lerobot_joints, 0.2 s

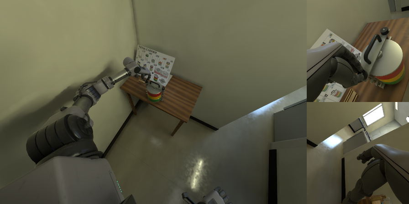R joints -29 13 132 160 54 -170, 361 -267 156, 25 -40 -88, 96 2 27, 96, tips 15 -12 123, 26 105 124, 5 106 125, -16 106 122, -40 102 103. L joints 5 56 85 64 -57 -14, 489 588 213, -1 0 -100, -99 13 1, 9, tips 14 -37 124, 21 -57 125, 5 -64 128, -11 -40 66, -27 -37 60. Torso joints 587. Base. Head 55 60. Camera 198 55 883, 28 41 -87, 82 -57 0
{"right_j1.pos": -28.6, "right_j2.pos": 12.5, "right_j3.pos": 131.9, "right_j4.pos": 159.5, "right_j5.pos": 53.6, "right_j6.pos": -170.1, "right_grip.pos": 100, "right_thumb_x.pos": 15.0, "right_thumb_y.pos": -12.1, "right_thumb_z.pos": 123.1, "right_index_x.pos": 25.9, "right_index_y.pos": 105.4, "right_index_z.pos": 124.4, "right_middle_x.pos": 5.0, "right_middle_y.pos": 106.3, "right_middle_z.pos": 125.3, "right_ring_x.pos": -16.1, "right_ring_y.pos": 106.2, "right_ring_z.pos": 121.7, "right_little_x.pos": -39.7, "right_little_y.pos": 102.0, "right_little_z.pos": 103.2, "left_j1.pos": 5.1, "left_j2.pos": 56.3, "left_j3.pos": 85.5, "left_j4.pos": 64.1, "left_j5.pos": -57.0, "left_j6.pos": -13.5, "left_grip.pos": 9, "left_thumb_x.pos": 14.4, "left_thumb_y.pos": -36.6, "left_thumb_z.pos": 124.0, "left_index_x.pos": 21.4, "left_index_y.pos": -57.3, "left_index_z.pos": 124.7, "left_middle_x.pos": 5.0, "left_middle_y.pos": -63.6, "left_middle_z.pos": 128.1, "left_ring_x.pos": -11.3, "left_ring_y.pos": -40.2, "left_ring_z.pos": 66.3, "left_little_x.pos": -27.0, "left_little_y.pos": -37.3, "left_little_z.pos": 59.7, "t1.pos": 586.6, "forward.pos": 0.0, "left.pos": 0.0, "turn_left.pos": 0.0, "pan.pos": 55.4, "tilt.pos": 60.1}

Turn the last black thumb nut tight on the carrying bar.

{"right_j1.pos": -28.6, "right_j2.pos": 12.6, "right_j3.pos": 131.9, "right_j4.pos": 159.5, "right_j5.pos": 53.6, "right_j6.pos": -170.1, "right_grip.pos": 100, "right_thumb_x.pos": 15.0, "right_thumb_y.pos": -12.0, "right_thumb_z.pos": 123.1, "right_index_x.pos": 25.9, "right_index_y.pos": 105.4, "right_index_z.pos": 124.4, "right_middle_x.pos": 5.0, "right_middle_y.pos": 106.3, "right_middle_z.pos": 125.3, "right_ring_x.pos": -16.1, "right_ring_y.pos": 106.2, "right_ring_z.pos": 121.8, "right_little_x.pos": -39.7, "right_little_y.pos": 102.0, "right_little_z.pos": 103.2, "left_j1.pos": 1.7, "left_j2.pos": 51.8, "left_j3.pos": 92.1, "left_j4.pos": 38.5, "left_j5.pos": -58.2, "left_j6.pos": 22.6, "left_grip.pos": 7, "left_thumb_x.pos": 14.4, "left_thumb_y.pos": -36.7, "left_thumb_z.pos": 124.1, "left_index_x.pos": 21.4, "left_index_y.pos": -57.7, "left_index_z.pos": 124.8, "left_middle_x.pos": 5.0, "left_middle_y.pos": -57.5, "left_middle_z.pos": 125.1, "left_ring_x.pos": -11.3, "left_ring_y.pos": -40.2, "left_ring_z.pos": 66.7, "left_little_x.pos": -27.0, "left_little_y.pos": -37.3, "left_little_z.pos": 60.0, "t1.pos": 586.6, "forward.pos": 0.1, "left.pos": 0.1, "turn_left.pos": 0.0, "pan.pos": 55.4, "tilt.pos": 60.1}
